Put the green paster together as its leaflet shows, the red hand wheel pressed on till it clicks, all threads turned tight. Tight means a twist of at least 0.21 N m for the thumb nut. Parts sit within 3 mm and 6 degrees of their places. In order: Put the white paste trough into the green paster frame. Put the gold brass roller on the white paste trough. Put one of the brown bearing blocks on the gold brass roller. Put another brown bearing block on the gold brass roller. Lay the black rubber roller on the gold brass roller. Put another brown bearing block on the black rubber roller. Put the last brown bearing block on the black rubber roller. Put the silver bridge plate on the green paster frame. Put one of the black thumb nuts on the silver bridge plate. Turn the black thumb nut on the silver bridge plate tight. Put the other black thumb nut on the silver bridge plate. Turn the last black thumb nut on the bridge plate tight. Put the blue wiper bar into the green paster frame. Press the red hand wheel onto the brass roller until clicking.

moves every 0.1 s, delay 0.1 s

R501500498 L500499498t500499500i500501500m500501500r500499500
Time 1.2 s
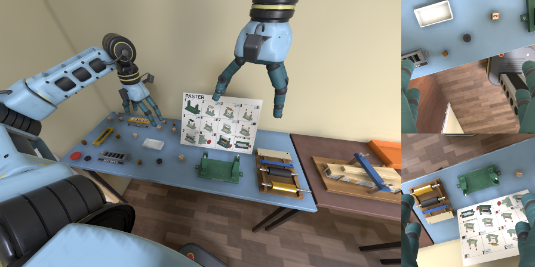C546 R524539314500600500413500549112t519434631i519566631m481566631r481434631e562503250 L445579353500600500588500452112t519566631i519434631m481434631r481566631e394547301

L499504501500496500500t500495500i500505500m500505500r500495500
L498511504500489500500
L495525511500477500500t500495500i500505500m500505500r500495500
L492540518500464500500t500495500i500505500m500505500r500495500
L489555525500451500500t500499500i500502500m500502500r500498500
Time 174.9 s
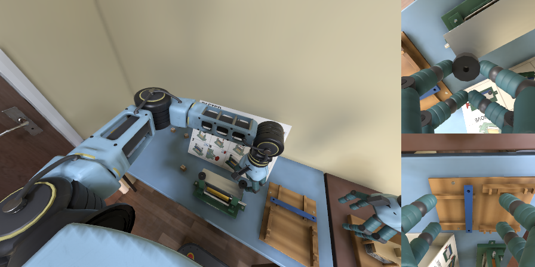C546 R617622277479597512451500413066t519459631i519541631m481541631r481459631e619560195 L540616304500600500448500586024t519518631i519478631m481494627r481506627e467554327

L497506501
L497507500
L498507500
L499507499
L499507499
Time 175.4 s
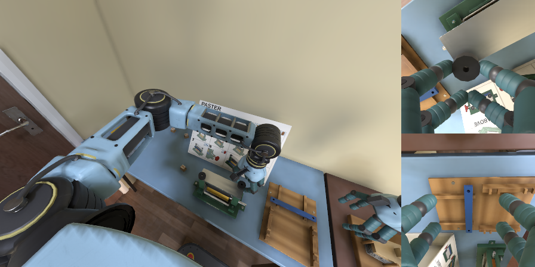C546 R617622277479597512451500413066t519459631i519541631m481541631r481459631e619560195 L539619305500600500448500586024t519518631i519478631m481494627r481506627e466555327

L499506499
hold
hold
L499501499500501500500
L499501498500508500500
L500501496500520500500
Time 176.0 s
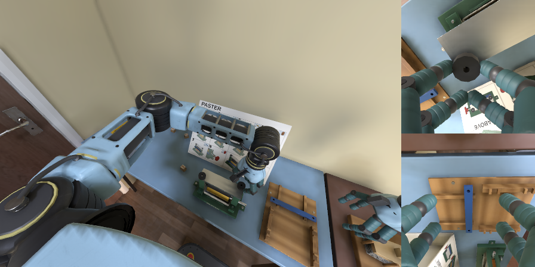C546 R617622277479597512451500413066t519459631i519541631m481541631r481459631e619560195 L539620305500600500449500586024t519518631i519478631m481494627r481506627e467556327

L502501493500540499500
L502501490500558499500
L501501487500571500500
L499501486500577500500e507495498
L496501486500579500500
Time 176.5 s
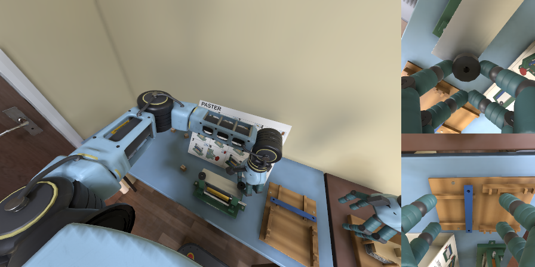C546 R617622277479597512451500413066t519459631i519541631m481541631r481459631e619560195 L540620303500600500500500600024t519518631i519478631m481494627r481506627e468556327

L493501487500580500500
L491501488500581500500
L489501490500581500500
L487501492500581500500
L486501495499580500500
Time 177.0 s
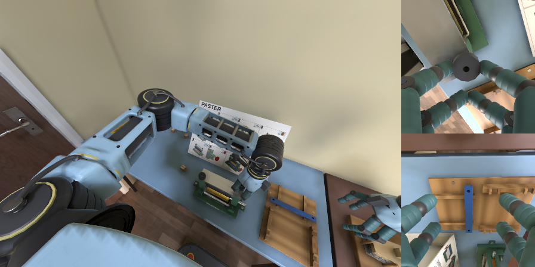C546 R617623277479597512451500413066t519459631i519541631m481541631r481459631e619560195 L538621298500600501589500546024t519518631i519478631m481494627r481506627e468554327

L485501498499580500500
L485501501499581500500
L486501503500581500500
L487501506500581500500e488495503
L489501508500581501500
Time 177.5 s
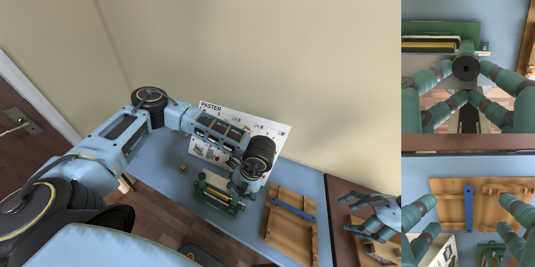C546 R617623277479597512451500413066t519459631i519541631m481541631r481459631e619560195 L533621298501600501582500442024t519518631i519478631m481494627r481506627e463554328

L492501510500581501500
L494501511500581501500
L497501512500580501500
L500501512500580501500
L503501511500581501500
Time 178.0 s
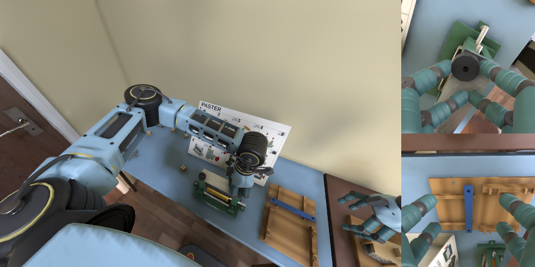C546 R617623277479597512451500413066t519459631i519541631m481541631r481459631e619560195 L531621302501600501486501401024t519517631i519477631m481494627r481506627e460552328

L505501510500581500500
L507501509500581500500
L509501506500581500500
L510501504500577501500e513498497
L507501501500556501500t500490497i500519494m500503499r500497499
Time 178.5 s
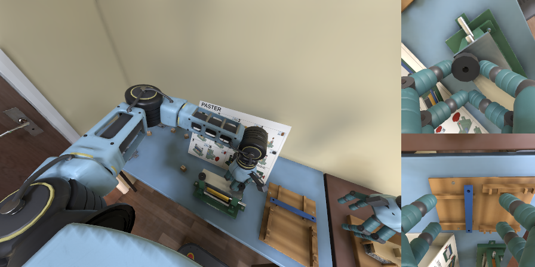C546 R617623277479597512451500413066t519459631i519541631m481541631r481459631e619560195 L533621306501600500410501457024t519517631i519478631m481494627r481506627e461553328

L504501500500533500500
hold
Lr500498499
Lm500502499
Lt500490497i499518494r500499499
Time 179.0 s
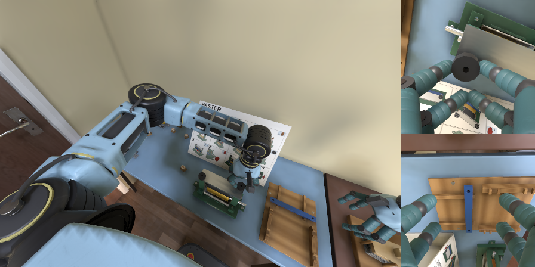C546 R617623277479597512451500413066t519459631i519541631m481541631r481459631e619560195 L536621307500600499401501516024t519517631i519478631m481493627r481507627e463552328

hold
L498501499501494500500t500495499i500509498m500501500r500499500
L497500499501483501500t500499500i500500501m500500501r500499500
L495500498501466501500t500502500i500498500m500498500r500502500
L492500497501447500500t500504500i500496500m500496500r500504500
L489500496501433500500t500508499i500492499m500487501r500513501
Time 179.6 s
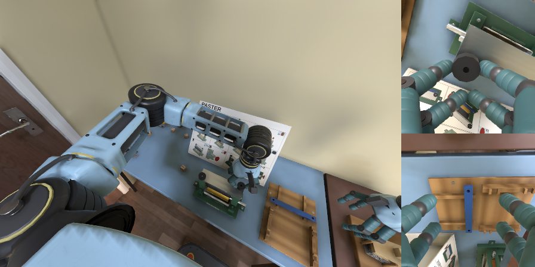C546 R617623277479597512451500413066t519459631i519541631m481541631r481459631e619560195 L535621307500600500400500501026t518519631i519477632m481492628r481508627e463552328

L488500494501426499500t500508500i500495500m500485503r500514503
L489500492500423499500t500505500i500500499m500487503r500513503
L491500490500422499500t500501500i500502500m500491502r500509502e495500501
L493499489500421500500e499499500
L495499488500421500500r500503501
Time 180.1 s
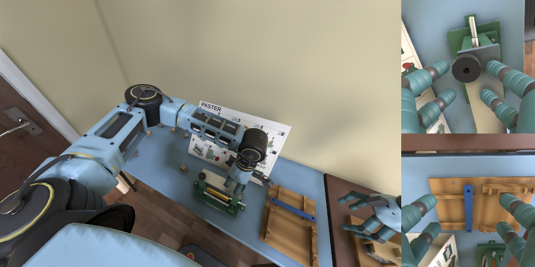C546 R617623277479597512451500413066t519459631i519541631m481541631r481459631e619560195 L532622304500600501443501418039t518527631i519472631m481477630r481523630e460552328

L498499487501421500500i500501500
L501500487501421499500m500499500
L503500488501421499500r500501500
L506500489500421499500
L508500491500422499500
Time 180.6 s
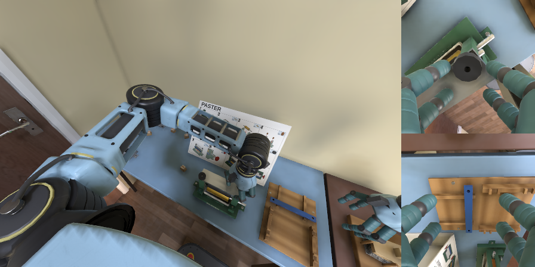C546 R617623277479597512451500413066t519459631i519541631m481541631r481459631e619560195 L531621300500600501546501411037t518527631i519473631m481474631r481526631e462553328

L509500493500422499500e513501497
L510500495500421499500
L511499498500421499500
L511499501500421500500
L510499504500421500500
